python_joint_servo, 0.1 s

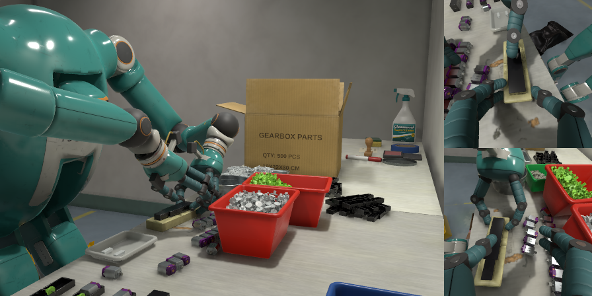R joints 79 58 -80 122 -121 32 -89, 406 18 65, 15 70 -70, 99 -8 13, 70, tips 0 -44 146, 12 43 146, -12 43 147. L joints 35 39 -22 114 -102 82 -154, 372 79 23, -12 -67 -74, -95 30 -12, 39, tips 0 29 145, 12 -27 146, -12 -29 146. Torso joints 432. Camera 816 -807 316, -37 91 -16, 93 38 0
right.servo_j([1.382, 1.004, -1.396, 2.124, -2.106, 0.557, -1.553])
right.gripper.move(0.070)
right.move_thumb(0.000, -0.044, 0.146)
right.move_index(0.012, 0.043, 0.146)
right.move_middle(-0.012, 0.043, 0.147)
left.servo_j([0.606, 0.687, -0.383, 1.983, -1.776, 1.440, -2.696])
left.gripper.move(0.039)
left.move_thumb(0.000, 0.029, 0.145)
left.move_index(0.012, -0.027, 0.146)
left.move_middle(-0.012, -0.029, 0.146)
torso.move(0.432)

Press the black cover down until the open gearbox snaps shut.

right.servo_j([1.381, 1.004, -1.396, 2.125, -2.109, 0.558, -1.551])
left.servo_j([0.607, 0.688, -0.384, 1.983, -1.776, 1.441, -2.694])
left.gripper.move(0.025)
left.move_thumb(0.000, 0.019, 0.143)
left.move_index(0.012, -0.019, 0.145)
left.move_middle(-0.012, -0.020, 0.144)
